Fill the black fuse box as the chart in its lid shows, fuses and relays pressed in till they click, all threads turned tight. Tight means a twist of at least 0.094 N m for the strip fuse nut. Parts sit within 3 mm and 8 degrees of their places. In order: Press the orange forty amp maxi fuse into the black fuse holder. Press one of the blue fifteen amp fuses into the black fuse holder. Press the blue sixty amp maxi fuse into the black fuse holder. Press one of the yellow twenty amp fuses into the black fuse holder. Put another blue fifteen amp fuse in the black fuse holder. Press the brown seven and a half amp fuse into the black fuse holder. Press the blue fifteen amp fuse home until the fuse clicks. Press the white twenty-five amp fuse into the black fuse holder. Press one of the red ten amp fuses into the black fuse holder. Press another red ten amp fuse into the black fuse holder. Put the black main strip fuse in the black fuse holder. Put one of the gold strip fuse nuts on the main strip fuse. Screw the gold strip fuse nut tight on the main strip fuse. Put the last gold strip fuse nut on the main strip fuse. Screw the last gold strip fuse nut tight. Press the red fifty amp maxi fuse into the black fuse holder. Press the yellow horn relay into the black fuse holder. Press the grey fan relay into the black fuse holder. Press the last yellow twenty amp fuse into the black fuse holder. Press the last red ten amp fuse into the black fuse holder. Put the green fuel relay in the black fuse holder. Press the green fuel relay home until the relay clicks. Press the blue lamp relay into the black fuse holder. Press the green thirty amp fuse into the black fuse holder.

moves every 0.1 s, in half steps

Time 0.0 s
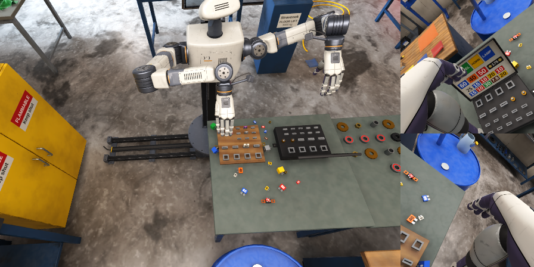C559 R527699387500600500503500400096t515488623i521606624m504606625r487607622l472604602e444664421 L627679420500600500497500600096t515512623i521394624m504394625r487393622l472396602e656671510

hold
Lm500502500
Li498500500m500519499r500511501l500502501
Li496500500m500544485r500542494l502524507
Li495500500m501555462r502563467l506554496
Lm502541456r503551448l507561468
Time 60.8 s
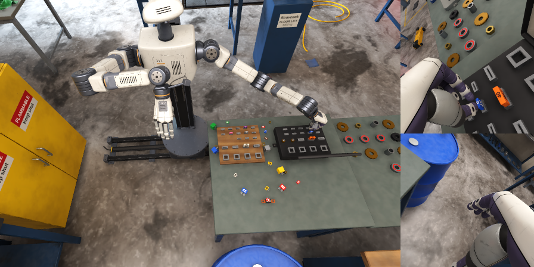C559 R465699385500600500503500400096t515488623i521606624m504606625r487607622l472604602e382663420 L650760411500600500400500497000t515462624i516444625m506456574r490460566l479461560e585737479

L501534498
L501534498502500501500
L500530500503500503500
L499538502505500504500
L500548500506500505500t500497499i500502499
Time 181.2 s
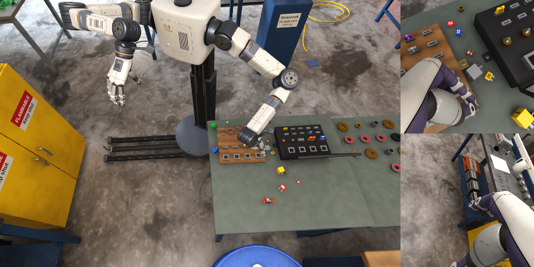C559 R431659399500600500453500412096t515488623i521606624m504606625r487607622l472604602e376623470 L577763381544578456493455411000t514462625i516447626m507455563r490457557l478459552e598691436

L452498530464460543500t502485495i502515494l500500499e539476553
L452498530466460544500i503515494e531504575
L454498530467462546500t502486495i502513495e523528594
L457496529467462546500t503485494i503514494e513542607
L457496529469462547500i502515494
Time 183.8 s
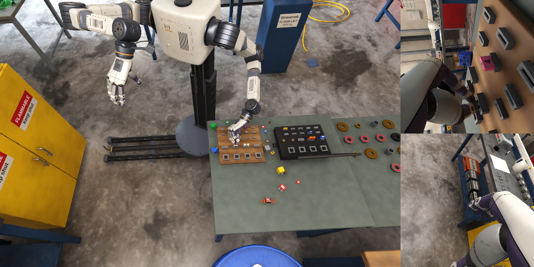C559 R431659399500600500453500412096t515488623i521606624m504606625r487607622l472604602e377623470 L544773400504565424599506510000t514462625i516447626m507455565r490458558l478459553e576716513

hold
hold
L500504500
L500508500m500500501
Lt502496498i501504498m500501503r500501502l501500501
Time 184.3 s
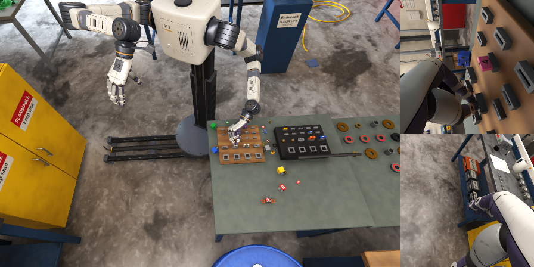C559 R431659399500600500453500412096t515488623i521606624m504606625r487607622l472604602e377623470 L544774400504565424599506510000t514462625i516447626m507455565r490458558l478459553e575717513

Lt501502499i500497499m500500506r500500503l501502503
Lt501505500i499492500m500500506r500501505l501502506
Lt501505500i499492500m500500506
Lm500500502l500500504
Lt500502500m500500502r500500502
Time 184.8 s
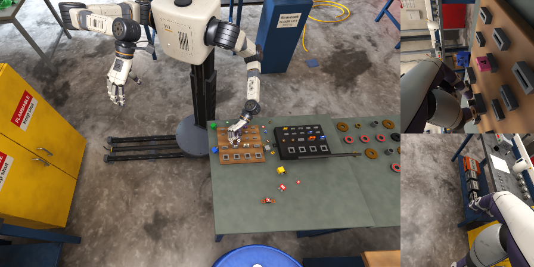C559 R431659399500600500453500412096t515488623i521606624m504606625r487607622l472604602e377623470 L544774400504565424599506510004t515467624i516440625m507456573r490459563l479461559e575717513

L500500500l500500501
L500498500
L500486500r500501501
L500472500
L500464500r500501501
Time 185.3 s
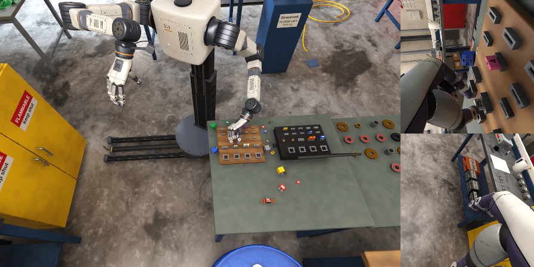C559 R431659399500600500453500412096t515488623i521606624m504606625r487607622l472604602e377623470 L544771400504565424599506510005t515468624i516439626m507456574r490459565l479461560e576715514

L500464500
L500476500
hold
hold
hold
L501500498504496508500t500501500i500499500
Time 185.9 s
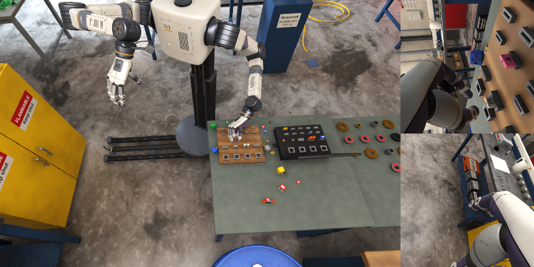C559 R431659399500600500453500412096t515488623i521606624m504606625r487607622l472604602e377623470 L544766400504565424599506510005t515468624i516439626m507456574r490460566l479461560e578713514

L503498497510488519500
L507494495518478531500t500501500
L508492494525470539500
L506492492528464541500
L506494492529462543500
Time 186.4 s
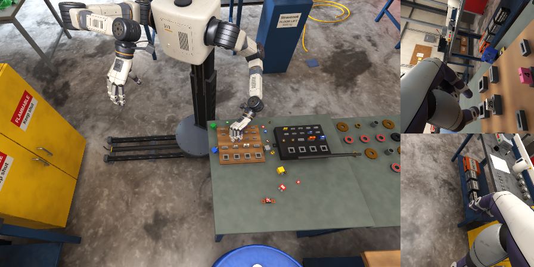C559 R431659399500600500453500412096t515488623i521606624m504606625r487607622l472604602e377623470 L545765399499577437590529534006t515469624i516438626m507456574r490460566l479461560e577715514

L506494492531460541500
L508494494530460538500
L506492492532458537500
L506494492534456534500e487508500
L508494491536454532500e490508497
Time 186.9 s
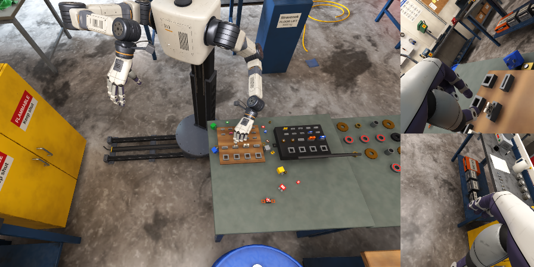C559 R431659399500600500453500412096t515488623i521606624m504606625r487607622l472604602e377623470 L546764398489589456560541569006t515469624i516438626m507456574r490460566l479461560e575716514

L506494492535452529500e491512492
L506494492538452526500e486518488
L509494492539452525500e484522482
L509494492537452521500e492518475
L506498492537454518500e494520469
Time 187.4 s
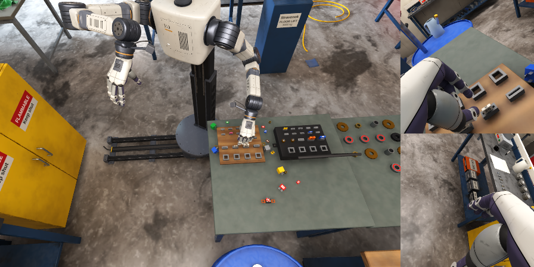C559 R431659399500600500453500412096t515488623i521606624m504606625r487607622l472604602e376623470 L548763397478596483510519598006t515469624i516438626m507456574r490460566l479461560e572720510

L504508493529466512500e499516470
L504516495519478505500e506506477
L501514498510490503500e509500489
Le504500495
L500500500500500500500
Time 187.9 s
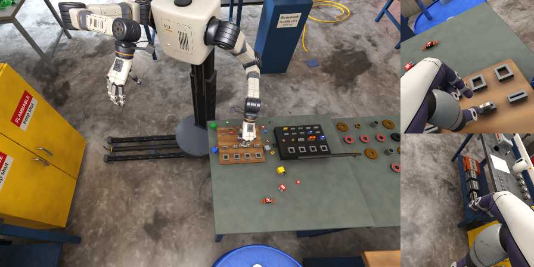C559 R431659399500600500453500412096t515488623i521606624m504606625r487607622l472604602e376623470 L549765396474596494491503600006t515469624i516438626m507456574r490460566l479461560e573722505

hold
L497502500
L484516500
L474532500
L479538501
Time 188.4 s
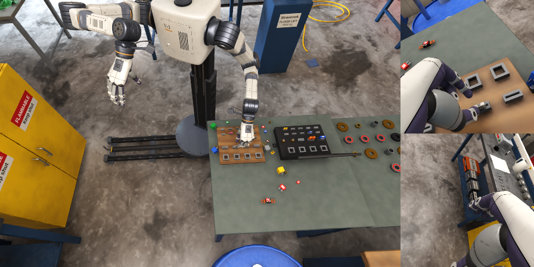C559 R431659399500600500453500412096t515488623i521606624m504606625r487607622l472604602e376623470 L546768396474596494491504600006t515469624i516438626m507456574r490460566l479461560e570724505

L489534501e500502500
L497520500e510496498
Le507496498
hold
Lt500495500i500505500
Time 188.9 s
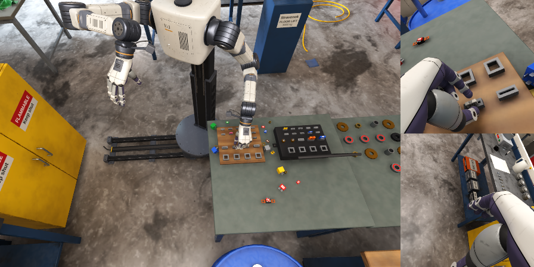C559 R432659399500600500453500412096t515488623i521606624m504606625r487607622l472604602e376623470 L545773396474596494491504600006t515469624i516438626m507456574r490460566l479461560e571724505

hold
Lt500495500i500506500
Lt500495500i501506500
Lt500496500i501506500
hold
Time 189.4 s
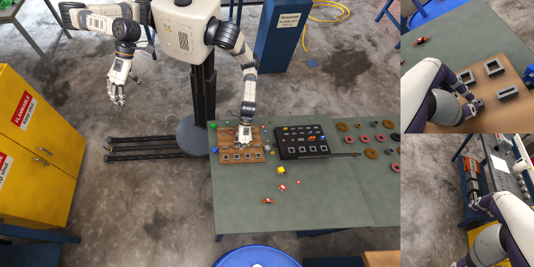C559 R431659399500600500453500412096t515488623i521606624m504606625r487607622l472604602e376623470 L545773396474596494491504600000t515463625i516445626m507456574r490460566l479461560e571724505

Lt500496498i501506497l500500499
Lt501491496i502510495m500501497r500500497l500500497
L500500500t501487495i502513494m500500497l501500497
L500492500m500500497r500500497
L500484500i502512496m500500497r500500497l501499498
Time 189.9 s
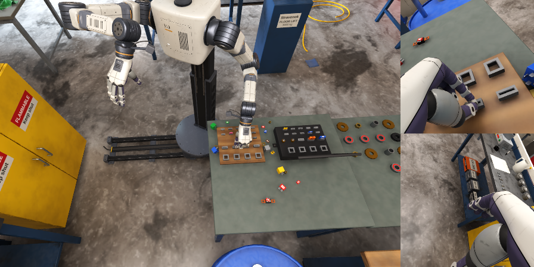C559 R431659399500600500453500412096t515488623i521606624m504606625r487607622l472604602e376623470 L545772396474596494491504600000t515462624i516446625m507456571r490460563l479461557e571724505

L500476500t502488496m500500497l501500498
L500472500m500500497r500500497l500500498
L500480500m500500497r500500497l500500498
hold
Lm500500497r500499497l500499498
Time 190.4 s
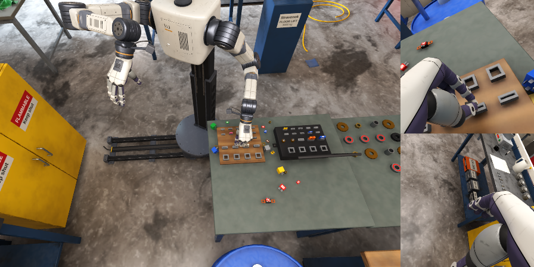C559 R431659399500600500453500412096t515488623i521606624m504606625r487607622l472604602e376623470 L545768396474596494491504600000t515462624i517446626m507456567r491460559l479460554e572723505

hold
L500496500
L500476500m500499498r499499499l500499499
L507454501
L537440505
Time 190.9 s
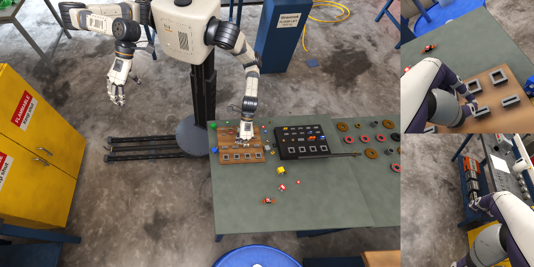C559 R431659399500600500453500412096t515488623i521606624m504606625r487607622l472604602e376623470 L546761396474596494491504600000t515462624i517447626m507455563r490459557l478459552e573722504

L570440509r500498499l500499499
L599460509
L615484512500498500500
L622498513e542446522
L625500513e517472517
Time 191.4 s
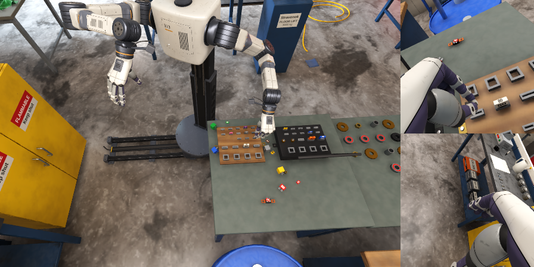C559 R432659399500600500453500412096t515488623i521606624m504606625r487607622l472604602e376623470 L575754400474596494490504599000t515462624i517447626m507455563r490457556l478458551e587708509

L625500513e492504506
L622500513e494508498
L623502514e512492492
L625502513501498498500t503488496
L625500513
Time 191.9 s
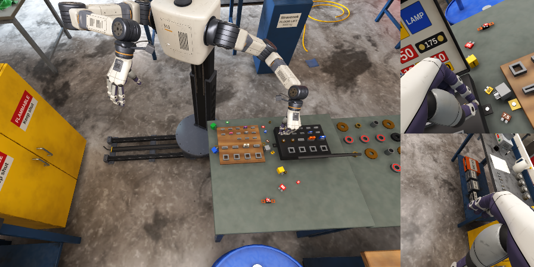C559 R431659399500600500453500412096t515488623i521606624m504606625r487607622l472604602e376623471 L607754404474596494489503599000t515462624i517447626m507455563r490457556l478458551e589706508

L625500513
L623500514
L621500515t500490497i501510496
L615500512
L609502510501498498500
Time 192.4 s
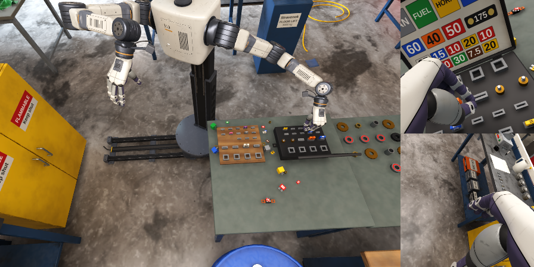C559 R431659399500600500453500412096t515488623i521606624m504606625r487607622l472604602e376623470 L640754408474596494489504599000t515459623i517449625m507455563r490457556l478458551e598702497

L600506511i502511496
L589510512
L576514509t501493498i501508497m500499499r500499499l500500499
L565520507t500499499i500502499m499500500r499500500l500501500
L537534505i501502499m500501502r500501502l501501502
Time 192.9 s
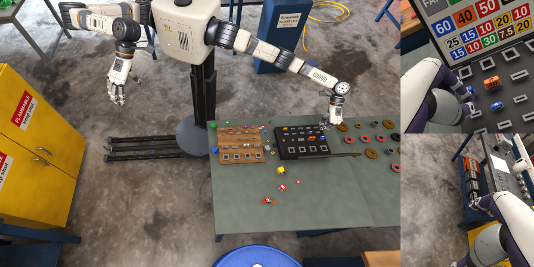C559 R431659399500600500453500412096t515488623i521606624m504606625r487607622l472604602e376623470 L660757411474596494489503599000t515460624i517449625m506455562r490457556l478458550e605697480

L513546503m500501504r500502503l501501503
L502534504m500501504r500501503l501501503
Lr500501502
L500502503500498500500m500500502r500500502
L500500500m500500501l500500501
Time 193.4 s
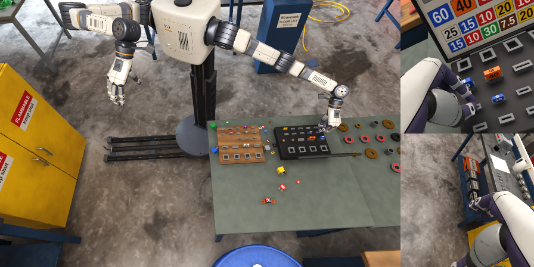C559 R431659399500600500453500412096t515488623i521606624m504606625r487607622l472604602e376623470 L661763411474596494488503599000t515460623i517448625m506456567r490458560l479460554e604697475

Lm500500501r500500501
L501498498
L509492502t500501500i499498500m500500502r500501501l501500501
L516482503t500508501i498491501m500500504r500500502l500500502
L520476501t500511501i498487501m500500506r500500502
